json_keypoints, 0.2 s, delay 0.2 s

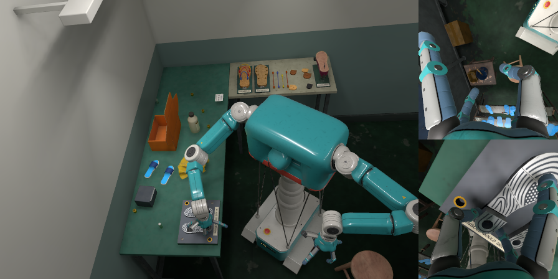R 522 -170 40, 0 1 -100, -81 -58 0, 35, tips 0 -23 122, 93 0 111, 0 25 122, -98 0 107. L 361 350 186, 18 4 -98, -35 -93 -10, 56, tips 0 35 123, 96 0 109, 0 -35 123, -93 0 111. Base. Camera 916 466 1598, -41 -49 -77, -64 76 -14
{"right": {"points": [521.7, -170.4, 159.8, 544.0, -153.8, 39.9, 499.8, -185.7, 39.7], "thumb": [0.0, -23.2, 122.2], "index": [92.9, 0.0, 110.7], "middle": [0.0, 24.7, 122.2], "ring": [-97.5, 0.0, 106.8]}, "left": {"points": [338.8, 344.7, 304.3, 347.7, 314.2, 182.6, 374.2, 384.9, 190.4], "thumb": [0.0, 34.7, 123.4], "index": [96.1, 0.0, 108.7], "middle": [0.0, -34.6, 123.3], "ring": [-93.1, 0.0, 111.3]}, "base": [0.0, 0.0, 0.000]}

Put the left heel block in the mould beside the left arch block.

{"right": {"points": [522.7, -172.0, 155.7, 539.2, -159.7, 35.8, 506.9, -183.0, 35.6], "thumb": [0.0, -2.0, 111.0], "index": [93.0, 0.0, 110.6], "middle": [0.0, -5.2, 106.3], "ring": [-97.7, 0.0, 106.4]}, "left": {"points": [338.9, 344.7, 304.4, 347.7, 314.4, 182.6, 374.2, 384.7, 190.4], "index": [95.6, 0.0, 109.3], "middle": [0.0, -34.7, 123.4], "ring": [-96.9, 0.0, 107.6]}, "base": [-0.1, 0.0, 0.000]}
